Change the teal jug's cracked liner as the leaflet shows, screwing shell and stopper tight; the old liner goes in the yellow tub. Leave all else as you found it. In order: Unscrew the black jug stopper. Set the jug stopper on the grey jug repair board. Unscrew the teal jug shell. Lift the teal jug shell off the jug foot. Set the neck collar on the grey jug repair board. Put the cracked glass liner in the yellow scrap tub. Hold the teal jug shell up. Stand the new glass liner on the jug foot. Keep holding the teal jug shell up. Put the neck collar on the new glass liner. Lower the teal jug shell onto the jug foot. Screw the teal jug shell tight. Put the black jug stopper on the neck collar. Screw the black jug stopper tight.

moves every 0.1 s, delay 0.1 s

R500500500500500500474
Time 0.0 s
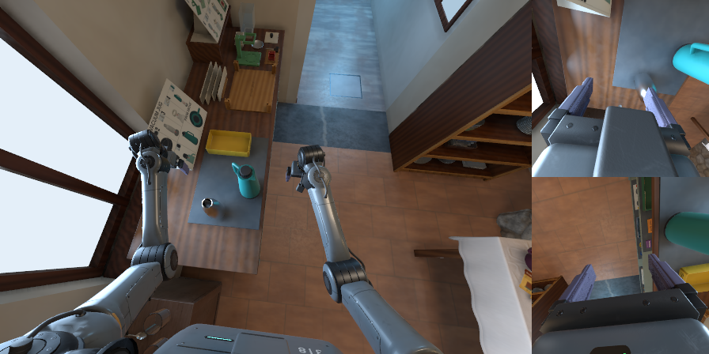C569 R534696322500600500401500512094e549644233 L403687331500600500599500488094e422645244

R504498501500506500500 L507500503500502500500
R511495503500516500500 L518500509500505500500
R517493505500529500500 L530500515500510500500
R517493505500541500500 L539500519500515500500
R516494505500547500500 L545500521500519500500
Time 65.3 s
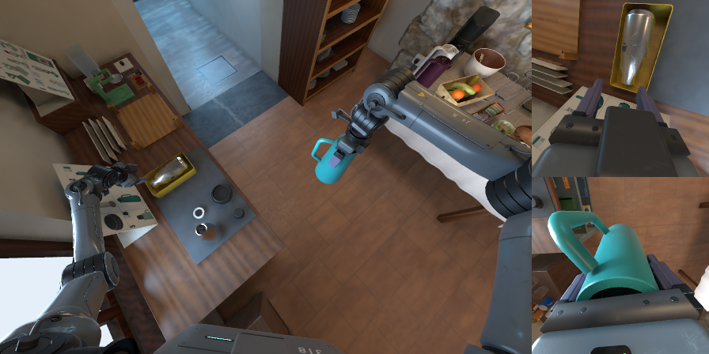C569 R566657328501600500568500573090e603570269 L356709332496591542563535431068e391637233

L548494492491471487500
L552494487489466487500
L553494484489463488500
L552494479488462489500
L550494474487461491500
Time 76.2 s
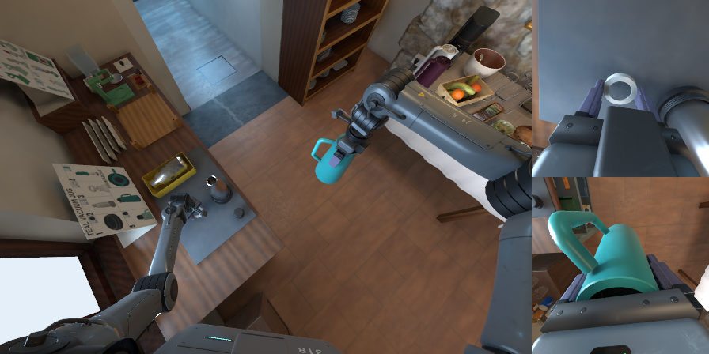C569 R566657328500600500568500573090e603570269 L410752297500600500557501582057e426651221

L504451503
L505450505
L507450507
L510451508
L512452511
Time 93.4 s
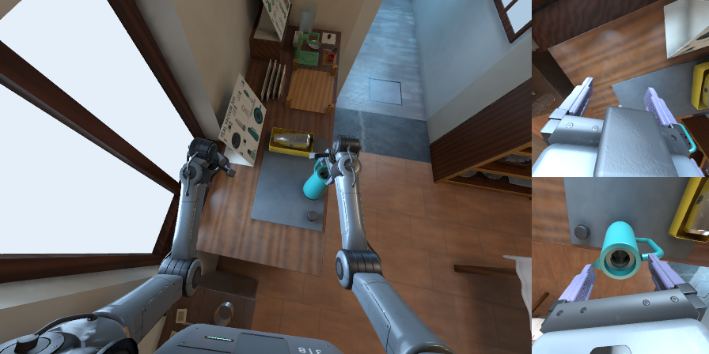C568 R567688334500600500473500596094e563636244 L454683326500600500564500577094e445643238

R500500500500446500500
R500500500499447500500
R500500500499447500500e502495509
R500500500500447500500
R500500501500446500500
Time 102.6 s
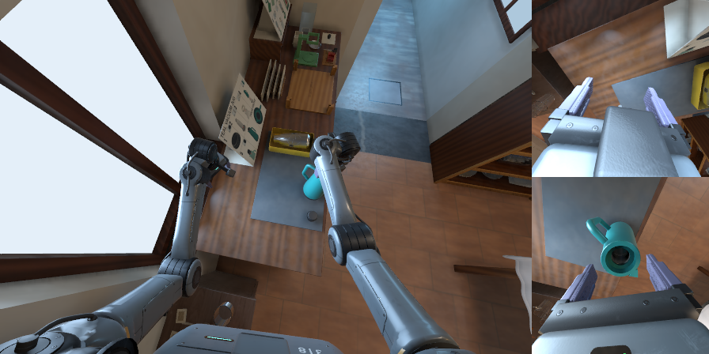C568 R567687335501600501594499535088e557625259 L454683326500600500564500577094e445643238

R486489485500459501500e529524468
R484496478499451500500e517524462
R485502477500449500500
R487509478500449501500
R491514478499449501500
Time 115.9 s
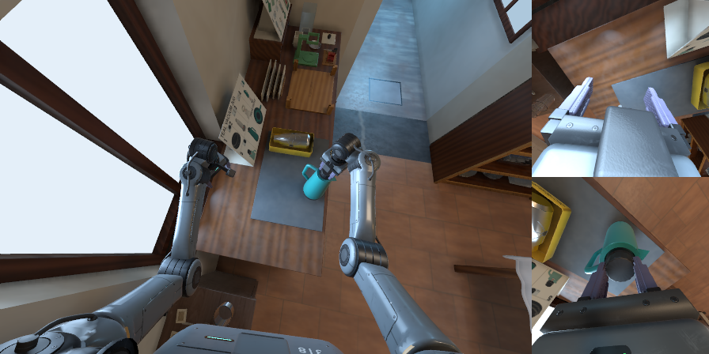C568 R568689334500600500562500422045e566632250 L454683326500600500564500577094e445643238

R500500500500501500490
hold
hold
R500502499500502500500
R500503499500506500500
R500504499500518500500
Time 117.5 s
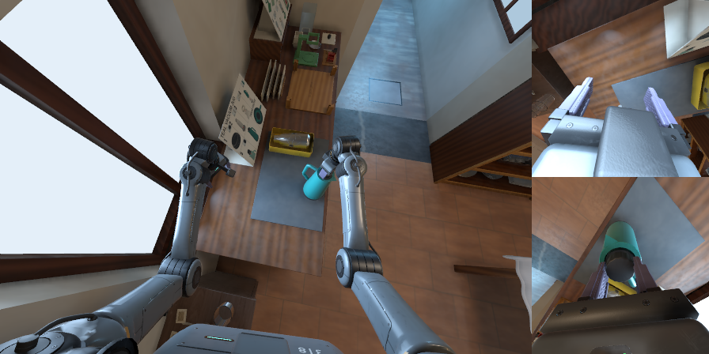C568 R568689335500600500416500445045e563636244 L454683326500600500564500577094e445643238

R500504498500554500500
R500504499500554500500
R500504499500554500500
R500504498500554500500
R500504498500554500500
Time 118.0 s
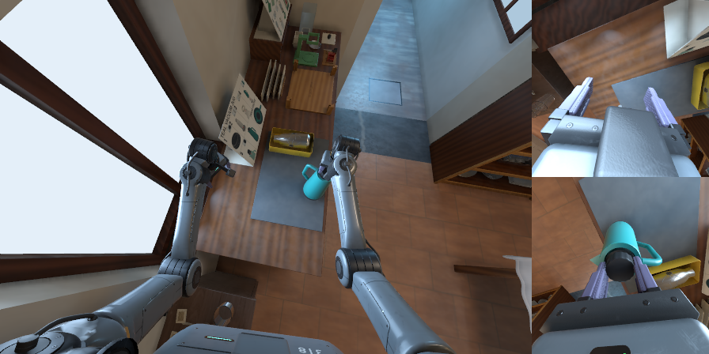C568 R568689335500600500410500543045e563636245 L454683326500600500564500577094e445643238

R500505498500553500500
R499505498500553500500
R500506498500551500500
R500506498500547500500
R499506498500541500500
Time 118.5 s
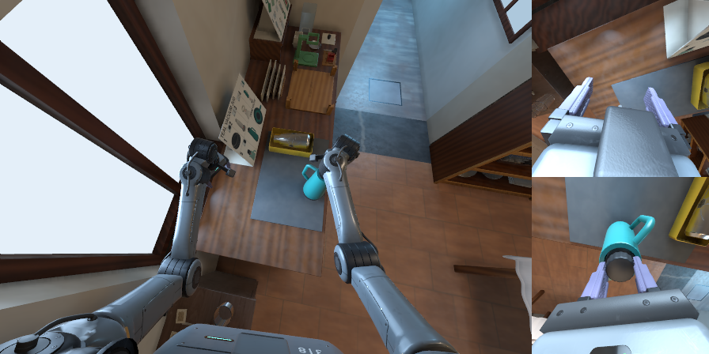C568 R568690334500600500488500599045e562633249 L454683326500600500564500577094e445643238

R499507498500535500500
R499507497500531500500
R500507497500528500500
R500507498500526500500e490494509
R499507497500526500500e489494508
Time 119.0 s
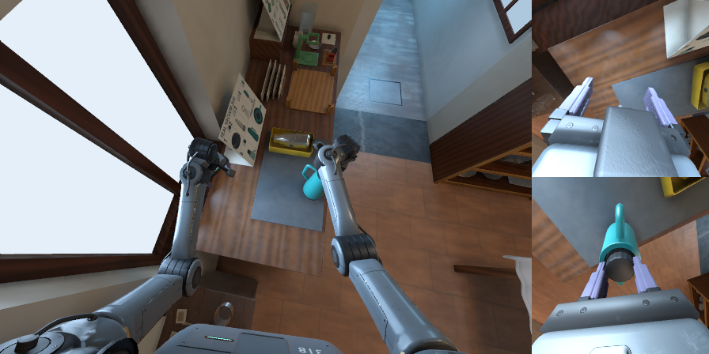C568 R568690334500600500546500589045e559630253 L454683327500600500564500577094e445643238

R499507497500525500500e493498502
R499507497500522500500e495500499
R501507497500520500500e496500499
R501507497499517500500e497501498
R500506496499511500500
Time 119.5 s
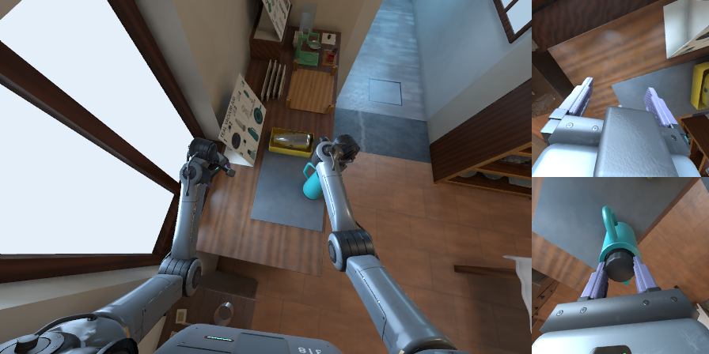C568 R567690335500600501579500561045e557628255 L454683327500600500564500577094e445643238

hold
hold
R499506496499502500500
hold
R500504498499501500500
R500502499499500500515
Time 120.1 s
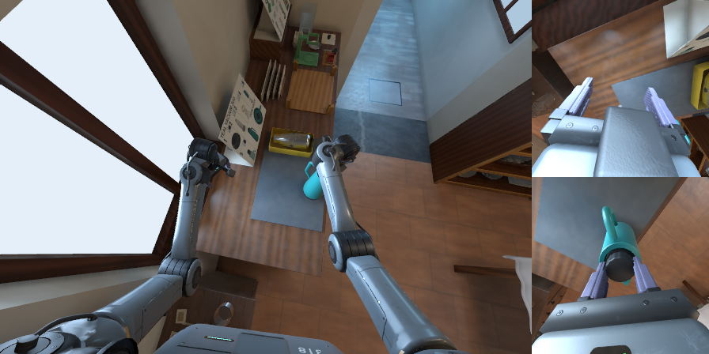C568 R568690335500600501584500555045e557629255 L454683327500600500564500577094e445643238

R500501499
hold
hold
hold
hold
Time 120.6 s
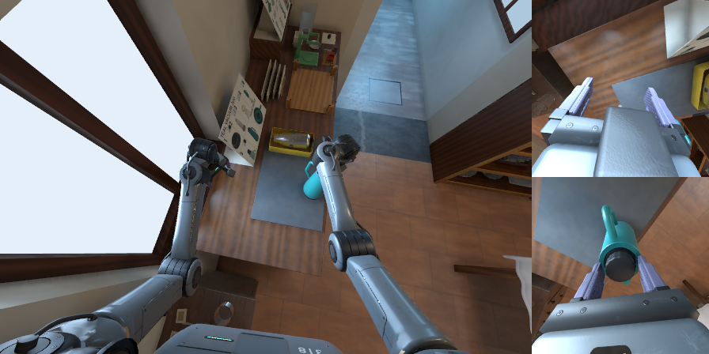C568 R568690335500600500584500555060e558628256 L454683326500600500564500577094e445643238

hold
hold
R501489501e510501499
R501479500500500500534e521503497
R503480494e526506491
R503485486e527510484
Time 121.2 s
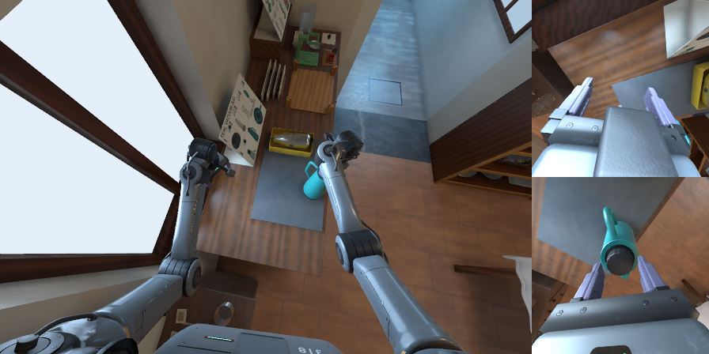C568 R568684335500600500584500555060e562629255 L454683326500600500564500577094e445643238

R508488474e533514473
R514490464e537517463
R523491461e532515459
R531491467e525511464
R540492485
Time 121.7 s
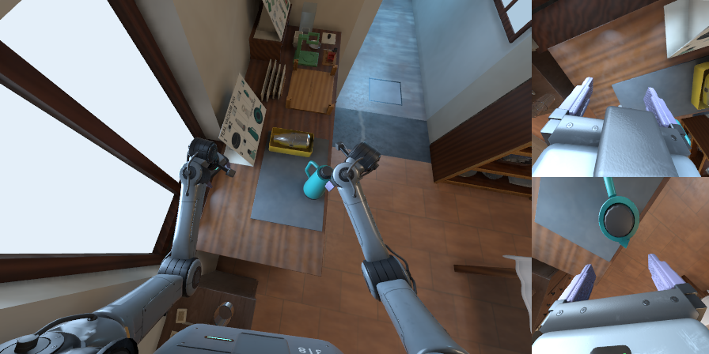C568 R577678318500600500584500555094e580636239 L454683326500600500564500577094e445643238

R544494504
R541495520
R534497528
R524498527
R515499521
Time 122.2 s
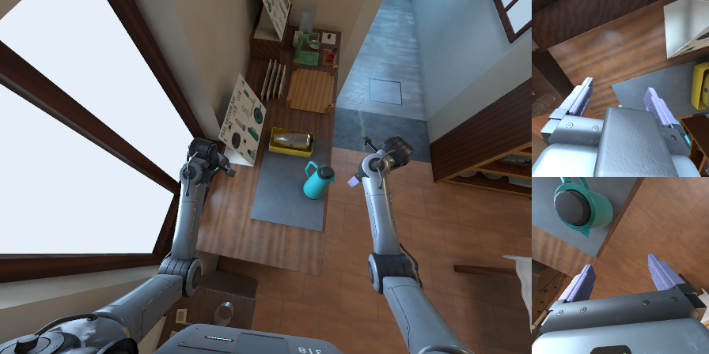C568 R597675325500600500584501555094e584634242 L454683326500600500564500577094e445643238

R507500512
R502500504
hold
hold
hold
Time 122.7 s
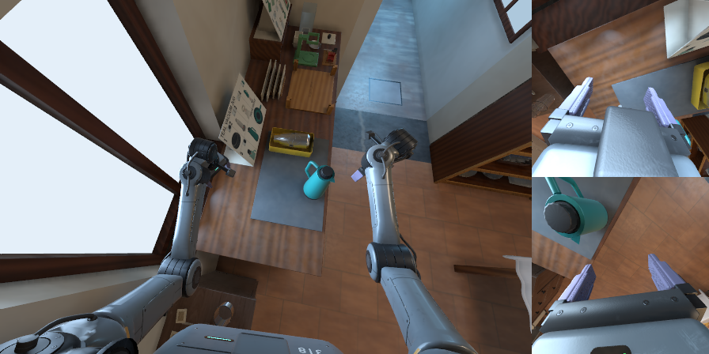C568 R600675329500600500584500555094e582631248 L454683326500600500564500577094e445643238

hold
hold
hold
hold
hold
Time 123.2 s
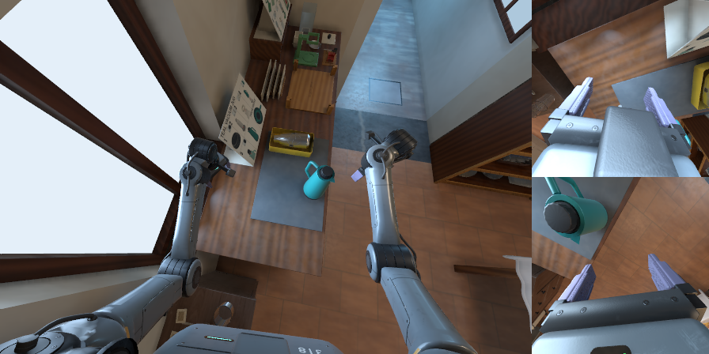C568 R600675329500600500584500555094e582631248 L454683326500600500564500577094e445643238

done
